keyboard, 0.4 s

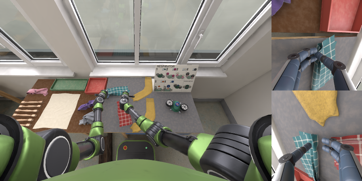R -94 883 496, 0 88 47, -1 47 -88, 27, tips 0 -23 145, 12 22 147, -12 22 147. L -300 892 516, 2 88 47, 4 -47 88, 0, tips 0 4 144, 12 -8 146, -12 -5 146. Base. Head 0 57. Camera 1682, 0 84 54, 100 0 0

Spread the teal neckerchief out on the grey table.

R> r35 s2
